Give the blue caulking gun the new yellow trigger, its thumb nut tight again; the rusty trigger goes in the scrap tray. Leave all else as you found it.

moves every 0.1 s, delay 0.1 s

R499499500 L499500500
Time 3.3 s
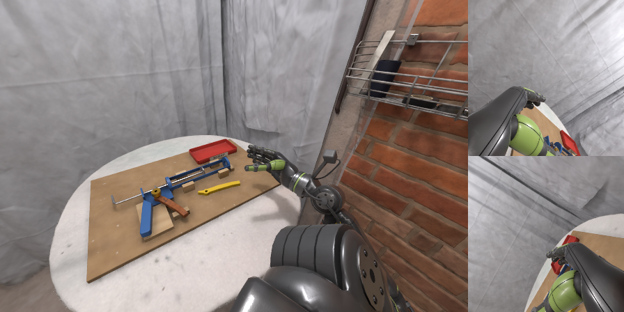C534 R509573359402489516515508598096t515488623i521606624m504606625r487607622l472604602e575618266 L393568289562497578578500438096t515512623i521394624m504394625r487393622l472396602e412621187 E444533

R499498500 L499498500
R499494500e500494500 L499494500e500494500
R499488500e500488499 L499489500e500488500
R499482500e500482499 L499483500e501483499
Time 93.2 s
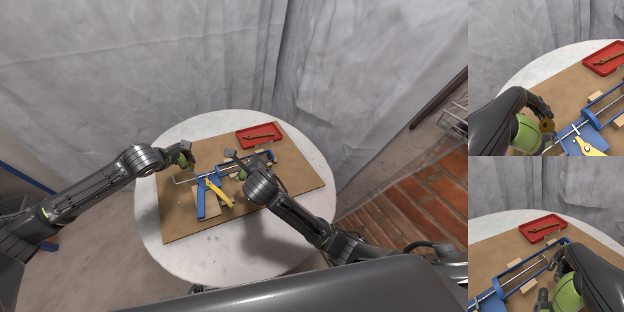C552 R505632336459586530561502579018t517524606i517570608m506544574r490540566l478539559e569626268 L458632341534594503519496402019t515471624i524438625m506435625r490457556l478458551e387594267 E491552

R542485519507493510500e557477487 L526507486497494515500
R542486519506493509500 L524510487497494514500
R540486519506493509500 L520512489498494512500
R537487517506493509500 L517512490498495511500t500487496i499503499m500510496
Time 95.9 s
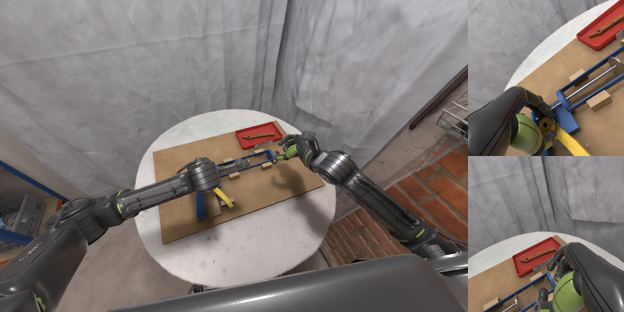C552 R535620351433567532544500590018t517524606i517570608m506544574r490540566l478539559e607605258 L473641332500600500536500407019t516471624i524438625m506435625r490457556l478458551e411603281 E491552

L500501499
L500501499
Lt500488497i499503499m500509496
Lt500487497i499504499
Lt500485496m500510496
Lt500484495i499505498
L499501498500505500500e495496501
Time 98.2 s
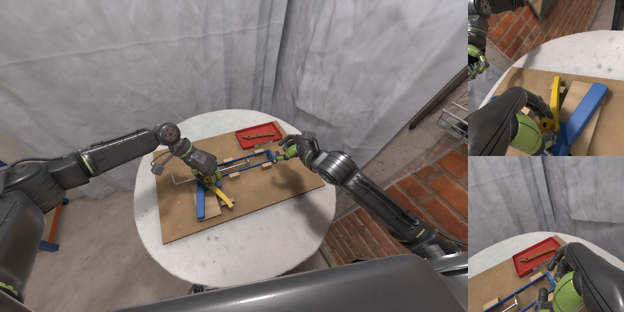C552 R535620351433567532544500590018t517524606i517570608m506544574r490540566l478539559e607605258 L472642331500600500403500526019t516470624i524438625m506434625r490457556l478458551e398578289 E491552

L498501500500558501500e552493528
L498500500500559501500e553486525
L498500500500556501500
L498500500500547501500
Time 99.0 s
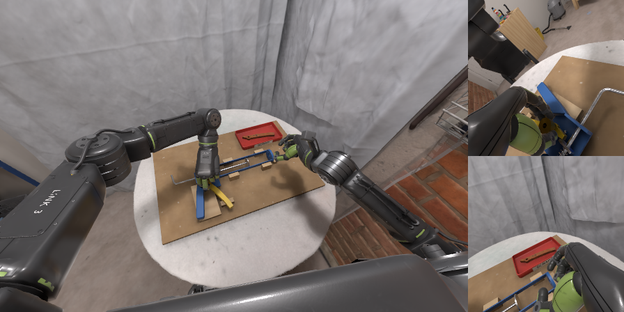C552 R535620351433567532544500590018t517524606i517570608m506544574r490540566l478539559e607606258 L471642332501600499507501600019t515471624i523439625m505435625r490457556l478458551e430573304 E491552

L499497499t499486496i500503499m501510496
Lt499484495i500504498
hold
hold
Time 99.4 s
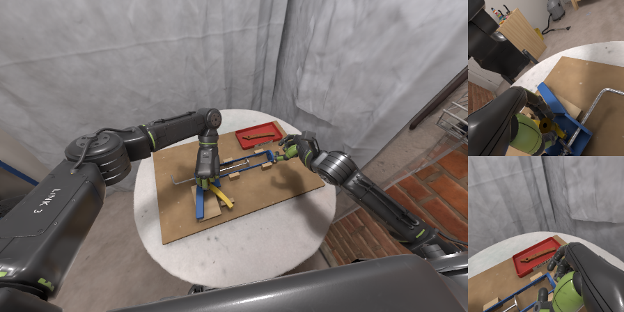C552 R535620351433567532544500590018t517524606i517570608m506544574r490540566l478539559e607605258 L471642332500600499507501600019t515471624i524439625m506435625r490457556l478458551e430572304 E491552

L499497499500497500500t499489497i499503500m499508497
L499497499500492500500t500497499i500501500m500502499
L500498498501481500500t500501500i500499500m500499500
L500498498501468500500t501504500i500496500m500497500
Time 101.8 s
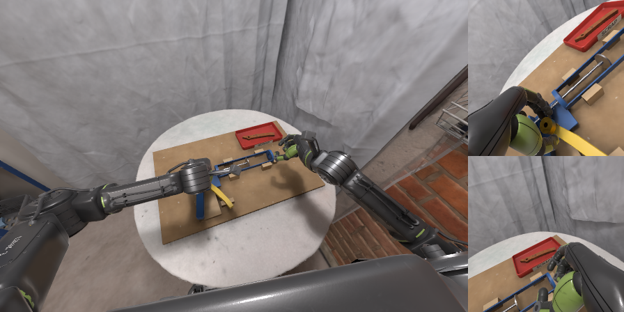C552 R535621351433567532544500590018t517524606i517570608m506544574r490540566l478539559e607605258 L473642332501600500525500403032t515477624i524430625m506430625r490460566l479461559e403595283 E491552

L499500499499494501500
hold
hold
Lt500496500i500504500m500504500
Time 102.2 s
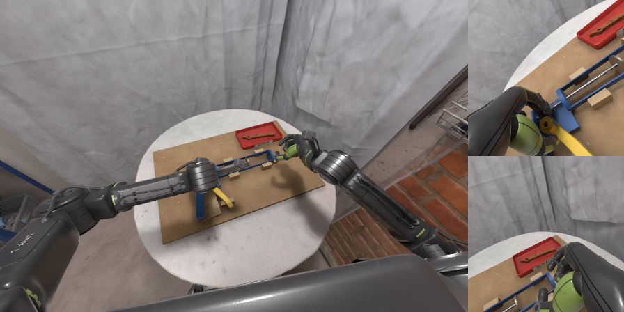C552 R535620351433567532544500590018t517524606i517570608m506544574r490540566l478539559e607605258 L472642332500600500536500407032t515477624i524430625m506430625r490460566l479461559e408596285 E491552

hold
Lt500496500i500504500m500505500
Lt499496500i500504500m500505500
Li500504500m500500501
Lt500501500i499500500m500501500
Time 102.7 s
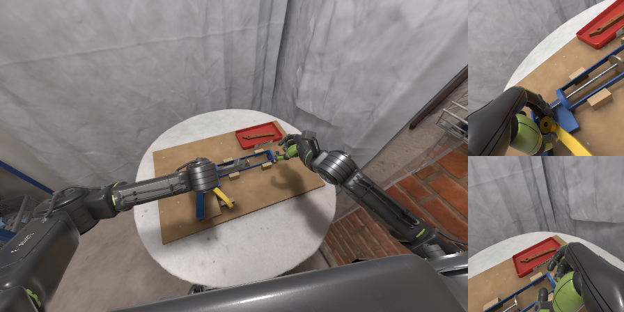C552 R535620351433567532544500590018t517524606i517570608m506544574r490540566l478539559e607605258 L472642332500600499536500407023t515473624i524435625m506434626r490460566l479461559e408596285 E491552

Lt501494498i499502499m500504498r500500499
Lt501488497i499504499m500507497r500500497l500500497
L499499499500501500500t501489497l501500497
L499499499501507500500i499505499r500500497
L499499498501517500500t501490498r500500497l501499498
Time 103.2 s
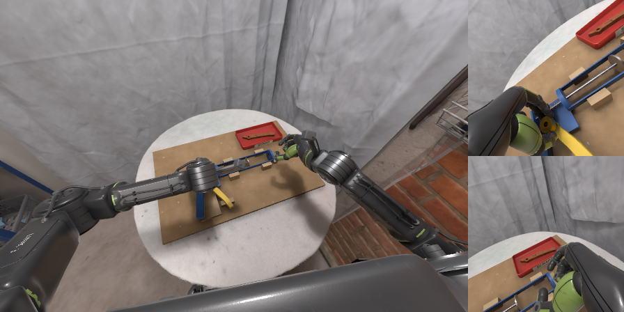C552 R535620351433567532544500590018t517524606i517570608m506544574r490540566l478539559e607605258 L472642332500600499535499406021t516471624i524436625m506435625r490460564l479461557e408596285 E491552

L499499498500533500500t500490498l500500498
L499499498500546500500r500500497l500500498e463475490
L499499498500553500500t499488497i499506498m500507498r500500497l500500498
L499499498500553500500t499487496i499507498m499508497l500499498
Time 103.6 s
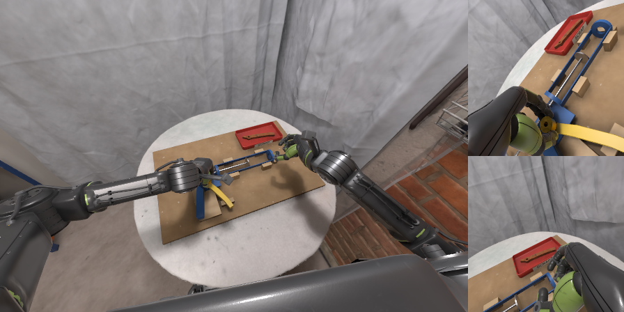C552 R535620351433567532544500590018t517524606i517570608m506544574r490540566l478539559e607605258 L472642331499600500481500402021t516471624i523436625m506435625r490460560l479460554e397590282 E491552

L499499497500550500500t500485496i499508498m499509497r500499497l500499498
L499499497500546499500l500499498e489463507
L498499499499539499500t500486496
L498499500500535500500r500499499l500499499
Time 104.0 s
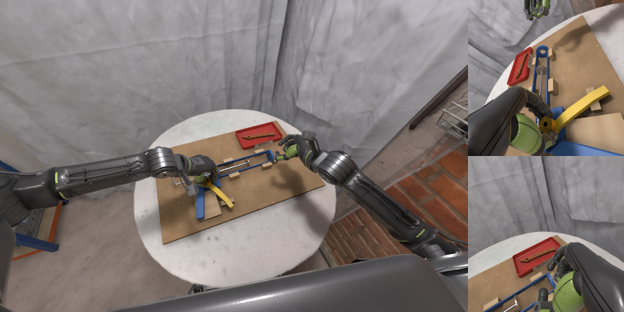C552 R535620351433567532544500590018t517524606i517570608m506544574r490540566l478539559e607606258 L472642331499600500421499438020t516470624i524436625m505435625r490459557l478459552e388577282 E491552

L499499500500532500500
L498499500500532500500
L498499500500536500500t498486496r499499499e513504510
L499499500500540500500
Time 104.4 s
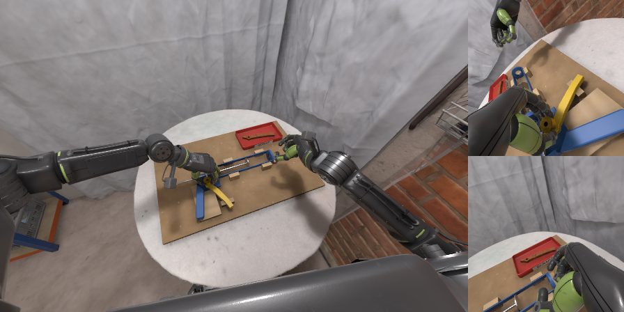C552 R535621351433567532544500590018t517524606i517570608m506544574r490540566l478539559e607605258 L472642331499600500402499482020t517470624i524436625m505435625r490458557l478458551e390570286 E491552

L499499500500545500500
L500499499500550500500
L500499499500554500500e544502526
L500499500500554501500
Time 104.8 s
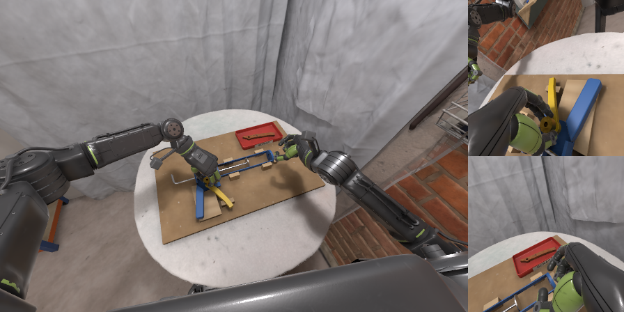C552 R535620351433567532544500590018t517524606i517570608m506544574r490540566l478539559e607605258 L472642332500600500413500549020t516471624i524436625m505436625r490458556l478458551e401574293 E491552

L500499500500555501500
L500499499500555501500e552496518
L500499499500550501500
L500499499500542501500
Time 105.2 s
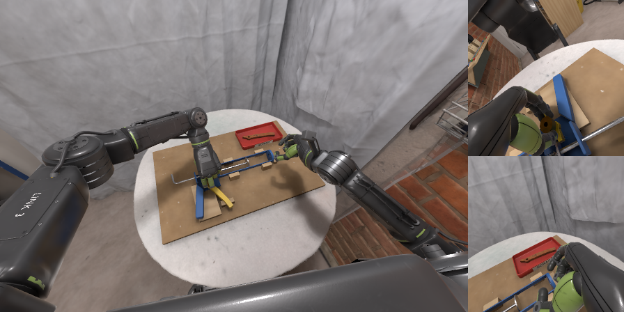C552 R535620351433567532544500590018t517524606i517570608m506544574r490540566l478539559e607606258 L471642332501600500473500596020t516471624i524436625m505436625r490458556l478458551e421573302 E491552

L500499499500529501500t497485496m501508497
L500499498500514501500
hold
Lt498488496i499505498m500507497
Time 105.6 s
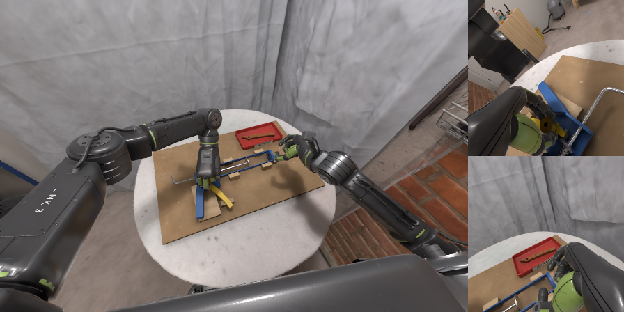C552 R535621351433567532544500590018t517524606i517570608m506544574r490540566l478539559e607605258 L471642332501600499507501600020t515471624i524437625m506435625r490458556l478458551e431572304 E491552

Lt498490497i500503499m500505498
Lt499490497
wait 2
L500499498
hold
Lt499488497i499504499m500506498
hold
Lt500489497
L499499498500497500500t500496499i500501499m500502499
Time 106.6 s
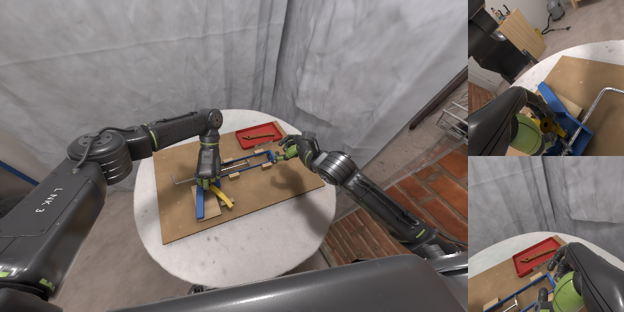C552 R535621351433567532544500590018t517524606i517570608m506544574r490540566l478539559e607605258 L472642332500600499507501600020t514472624i524437625m507435625r490458556l478458551e431572304 E491552

L499499498500493500500t500501500i500499500m500499500e496496500
L499499498500482500500t500503500i500497500m500497500
L499499499501469500500t500504500i500495500m500495500
L499499498501456500500i500496500
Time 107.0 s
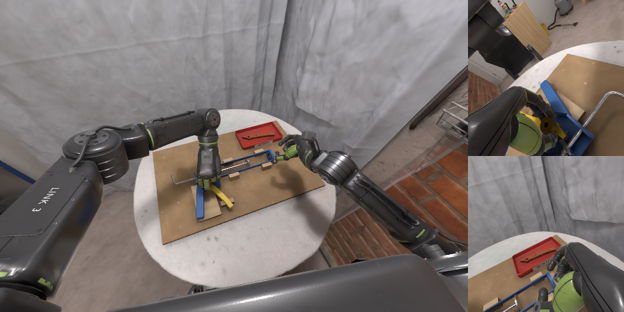C552 R535620351433567532544500590018t517524606i517570608m506544574r490540566l478539559e607605258 L472642331500600499494500600024t514474624i524436625m507434625r490458556l478458551e429571304 E491552

L498499498500447499500i500496500r500500501l500500501e454507485
L499499498500443499500r500500503l501502503
L499499499500443499500r500501503l500501503e449501476
L500499498500444499500r500502507l501502505
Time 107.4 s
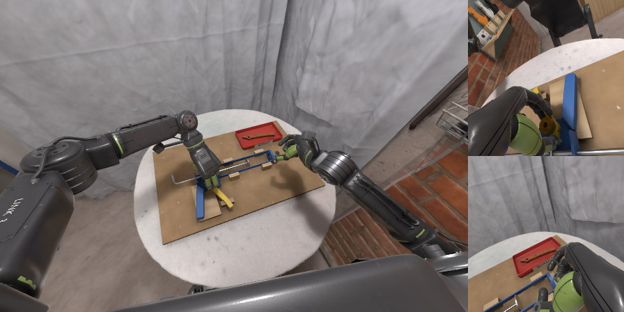C552 R535620351433567532544500590018t517524606i517570608m506544574r490540566l478539559e607605258 L472642331499600500429499570031t514477624i524431625m507430625r490458557l478459552e410574298 E491552

L500498498500445499500
L500498499501452499500t501500500r500500504l500500503e469488481
L500498499501460499500r500500502l500500502
L500499499500465499500r500500502
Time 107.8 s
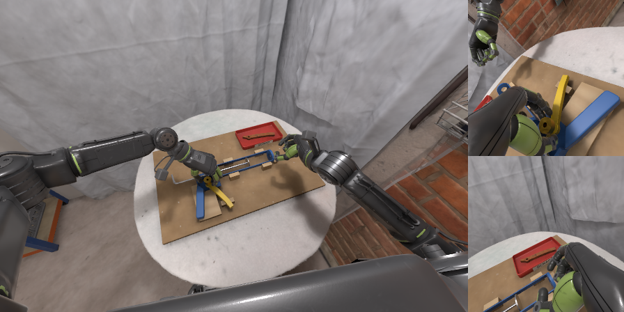C552 R535620351433567532544500590018t517524606i517570608m506544574r490540566l478539559e607605258 L472642331499600500400499499032t514477624i524430625m507430625r490460564l478460557e394571289 E491552

L501500498500468499500l501501502e491497493
L501499498500468500500l501500501e492511490
L500499498500466500500l501500501
L500499500500463500500
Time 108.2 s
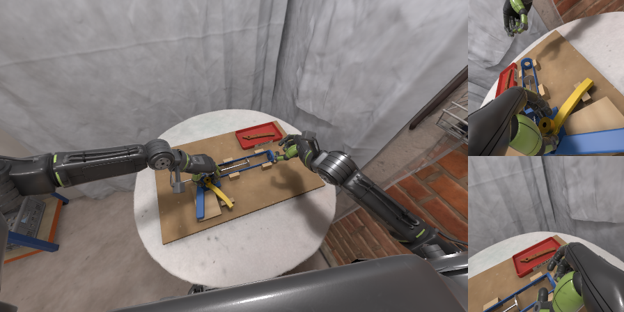C552 R535620351433567532544500590018t517524606i517570608m506544574r490540566l478539559e607605258 L472642331499600500413499452032t515477624i524430625m507430625r490460566l479461559e389570285 E491552

L500499501500457499500
L500499501501452499500
L500499501501448500500
L500499501500445500500
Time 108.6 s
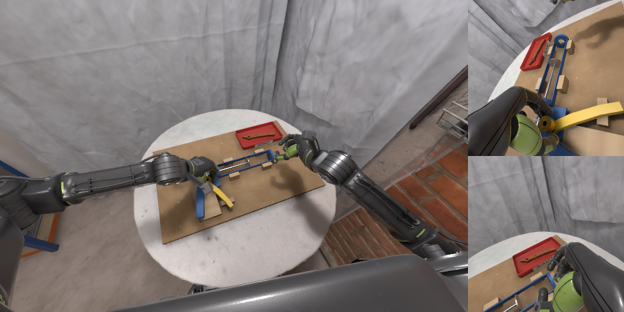C552 R535620351433567532544500590018t517524606i517570608m506544574r490540566l478539559e607605258 L472642331500600499449499414032t515477624i524430625m507430625r490460566l479461559e391582282 E491552

L500499501500449500500e539526513
L500499500500459501500
L500499499500475501500
L499500499500489501500
